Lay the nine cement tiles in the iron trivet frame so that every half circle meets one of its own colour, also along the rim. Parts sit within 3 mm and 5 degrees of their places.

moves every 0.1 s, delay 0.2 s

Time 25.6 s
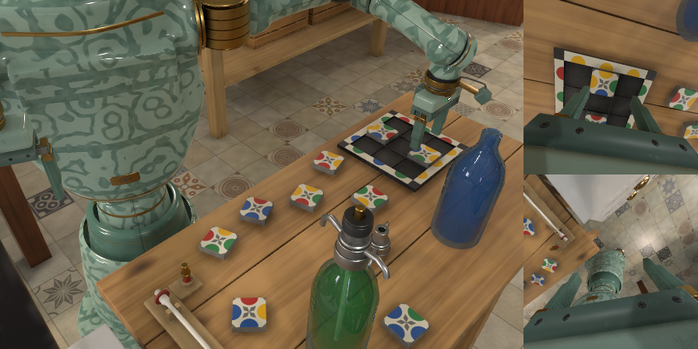C541 R413616371501600500405501468110e341565360 L590656461500600500426500433072e543589517

L461479460e511494484
L462486456e516498476
L464492453e519502470
L468496449500501500500
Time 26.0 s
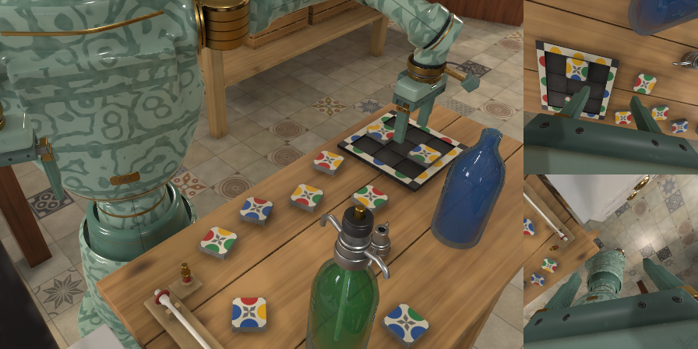C541 R413616371501600500405501468110e341565360 L574643446501600500426500433072e545586514

L472499448500502500500
L477500446500511501500
L481500445500523501500
L486500443499534500500
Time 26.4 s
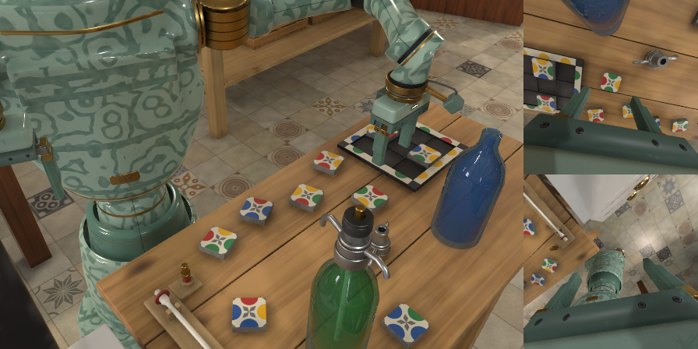C541 R413616370501600500405501468110e341565360 L560641424500600500425500434072e554588497

L491499442499542500500
L496500441499545500500
L500503440499547500500
L504509441499546500500e491511442
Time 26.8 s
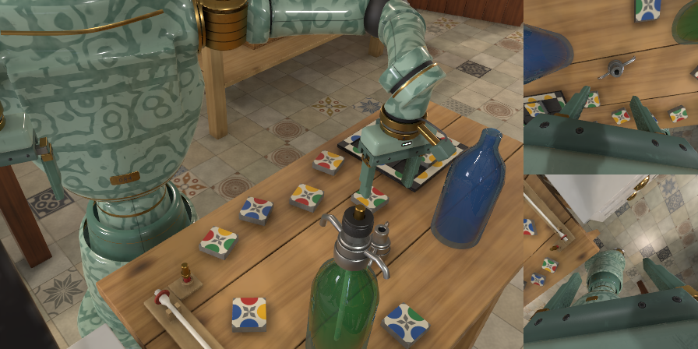C541 R413616371501600500405501468110e341565360 L553641399499600500403499475072e559592472

L508515444499544499500
L511524448499541499500
L512532453499537499500
L510537465499528499500
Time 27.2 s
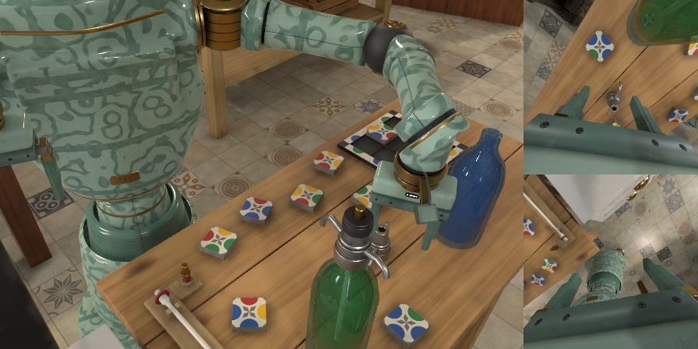C541 R413616370501600500405501468110e341565360 L553645373499600501409499542072e556598446

L508538478499519499500
L506530490498510499500
L504520497
L503510500
